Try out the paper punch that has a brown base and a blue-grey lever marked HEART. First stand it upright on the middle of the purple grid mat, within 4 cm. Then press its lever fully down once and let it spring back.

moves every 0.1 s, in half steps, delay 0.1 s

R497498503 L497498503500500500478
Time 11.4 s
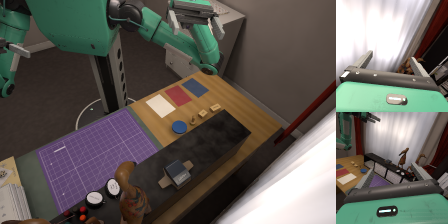C550 R391594369592508461468458415110e311674419 L524563361515507401402486484110e561636436

L495514493504498501500
L495536478512494503500
L494560464520490504500
L490576453525488508500
L489584448527488508500
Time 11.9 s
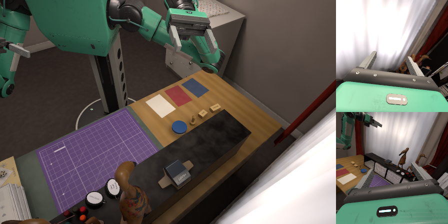C550 R391594369592508461468458415110e311674419 L523573354520519404404486477088e561635437

L489586448529488508500
L489588448529488508500
L489588448529486506500
L491574457525488506500
L492552470517492506500
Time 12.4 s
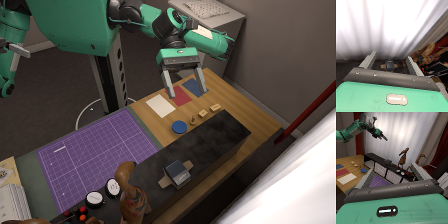C550 R391594369592508461468458415110e311674419 L520598339529545416409487461088e567618439

L493542476513494505500
L495538478514494503500
L492544474518494504500e474320490
L487558464521492507500e454342459
R498500500 L485572456523490507500e444380430
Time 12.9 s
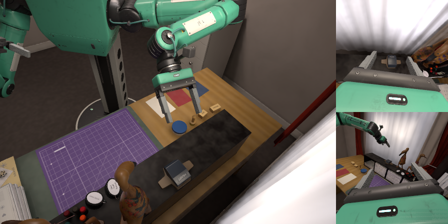C550 R391594369592508461468458415110e311674419 L519612331533559427412490453088e566577440

L484578451527490508500
L484578453526490510500
L484570460523490507500
L487560464521492507500
L488550471517494506500
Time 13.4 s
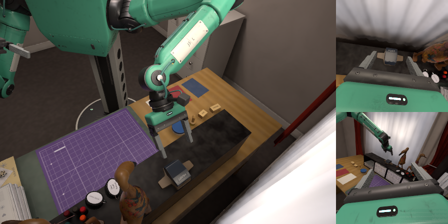C550 R391594368592508461468458415110e311674419 L516633318536577447419497442088e550555418

L492538480513494505500
L494518490
hold
L499496504
hold
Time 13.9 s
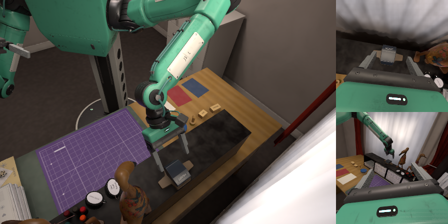C550 R391594369592508461468458415110e311674419 L515640314535582455421500439088e544554408

hold
hold
L499496504
L499494504
L499494504
hold
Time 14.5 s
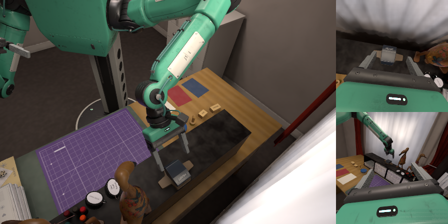C550 R391594369592508461468458415110e311674419 L515640314535582454421500439088e544554408

hold
L504520501
L509544498500502500500
L511556496
L511556496
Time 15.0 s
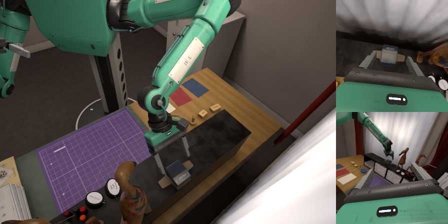C550 R391594369592508461468458415110e311674419 L517646314534582454420500440088e544556406

L509550498500502498500
L507540497
L504532499
L504524501
L502512500
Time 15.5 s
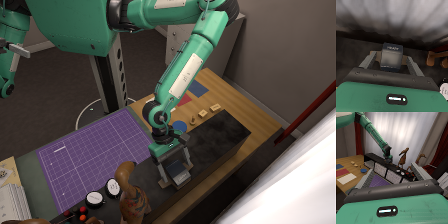C550 R391594369592508461468458415110e311674419 L519659312535582454420501440088e543561401

hold
hold
hold
hold
L499496504500500500460
L499496504500500500460
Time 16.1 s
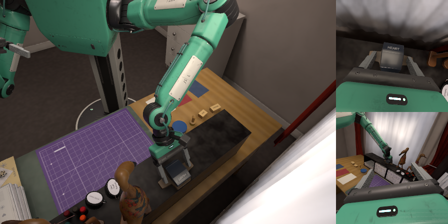C550 R391594369592508461468458415110e311674419 L520660312535582454420501440085e543562401

L498498502500500500460
L498498502500500500490
L498498502500500500490
L500498502500500500490
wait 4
L494470509e506496510
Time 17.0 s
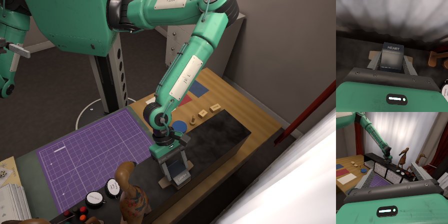C550 R391594369592508461468458415110e311674419 L520660312535582454420501440061e543562401

L488446518
L469444540
L451458565498502500500
L439472573498508500500
L434488567500514500500
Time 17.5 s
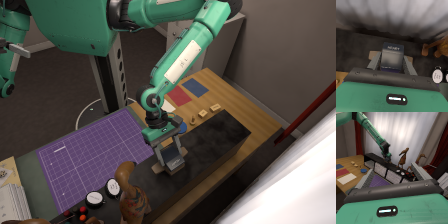C550 R391594369592508461468458415110e311674419 L512650322534582453419500441061e546558407

L427496551502524500500
L423500534502532500500e492496492
L416500520500536500500e483492482
L411502513500536500500e474490470
L410502509500534500500e467490464
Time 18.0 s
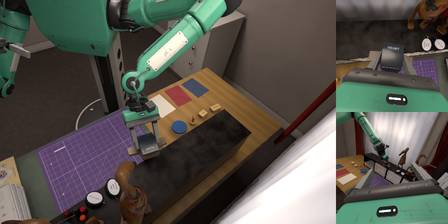C550 R391594369592508461468458415110e311674419 L491649332520582446406500465061e545555408

L410500507500534500500e467490466
L412500507500536500500
L414500510500536500500
L413502514500536500500
L414504520500536500500
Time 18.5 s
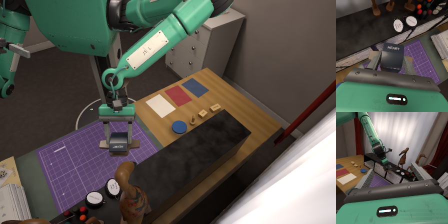C550 R391594369592508461468458415110e311674419 L467650334502582443400501498061e535552399

L416504527500536502500e470500471
L419504533500536502500e472504471
L425506541500534500500e473502474
L432506546500532500500
L445506547500522500500
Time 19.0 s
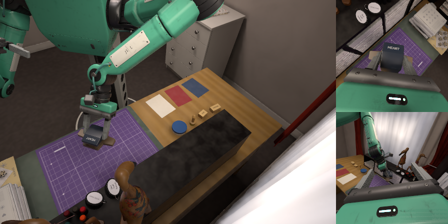C550 R391594369592508461468458415110e311674419 L445653342483582446405500531061e526551391

L458504544500510500500
L477502528500504500500
hold
hold
hold
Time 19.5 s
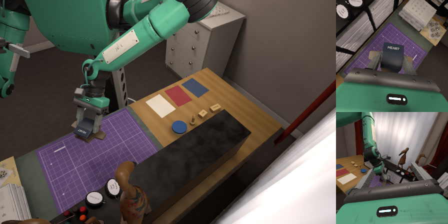C550 R390594369592508461468458415110e311674419 L438654349478582447408500539061e521551387

L500498502
R499504504e500508500 L500504502e502512498
R499516504e500520500 L499516504e502522498
R500530502e500532500 L500528502e500532500
R500540502e502542502 L500538502e498540498
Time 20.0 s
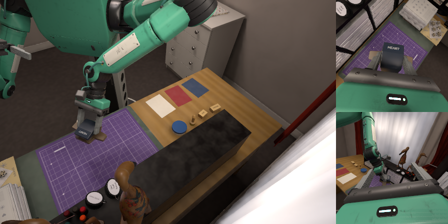C550 R391597369592508461468458415110e311676419 L438657349478582447408500539061e522553387

R500548502e500548508 L500546502e499548494
R500546502e500546508 L500546502e499548494
R499542504e499542504 L500540502e498542498
R499538504e500540500 L500536502e498538500
R499538504e500540500 L499536504e498538500
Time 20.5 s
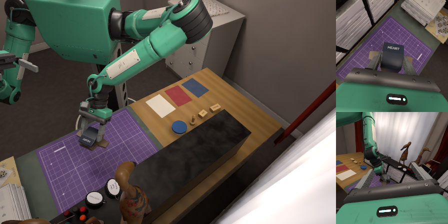C550 R391610369592508461468458415110e311688421 L438670349478582447408500539061e522566386

R500538502e500540500 L499536504e500540500
R500538502e500540500 L500536502e500540500
R500538502e500540500 L500536502e500540500
R500536502e500540498 L500536502e500538500
R500536502e500540498 L500536502e500538500
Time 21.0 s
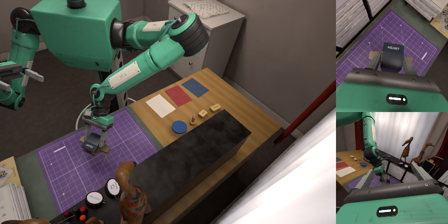C550 R391621369592508461468458415110e311700421 L438681349478582447408500539061e522577386

R499538504e500542500 L500536502e498540500
R499538504e500542500 L500536502e500540500
R500536502e501540496 L500534502e500538502
R500526502e501534488 L500526502e501530506
R500514502e500520492 L499512504e499518504
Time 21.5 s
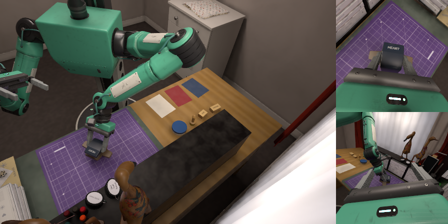C550 R391632369592508461468458415110e311711420 L438692349478582447408500538061e522588386

Le500506500
hold
hold
hold
hold
L500514502
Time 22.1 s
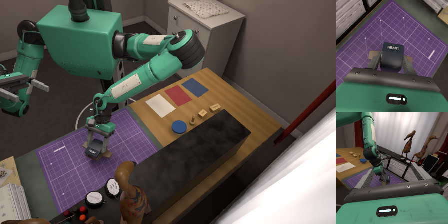C550 R391633369592508461468458415110e311713419 L438693349478582447408500539061e522590387

L500530502
L500536502
L500534502
L500528502
L499522504
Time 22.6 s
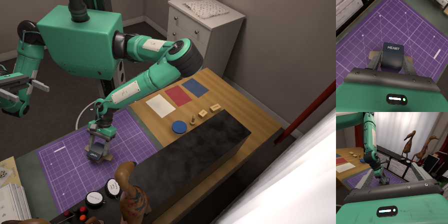C550 R391633369592508461468458415110e311713419 L438700349478582447408500538061e521596383

L499516504
L500510502
hold
hold
hold
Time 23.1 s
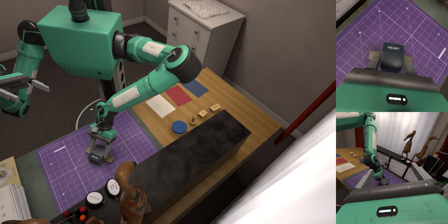C550 R391633369592508461468458415110e311713419 L438705349478582447408500538061e520600380

hold
L500500502500500500518
hold
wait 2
L500494502
L502486502
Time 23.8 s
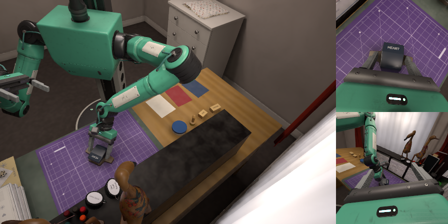C550 R391633369592508461468458415110e311713419 L438705349478582447408500538079e520600380

L500476500
L497466495
L495464493e499476514
L496472491
R500498502 L496482491
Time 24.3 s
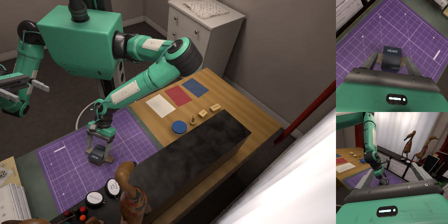C550 R391633369592508461468458415110e311713419 L437698348478582447408500538079e520594384

hold
hold
hold
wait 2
L500498502500500500460
L500498502500500500460
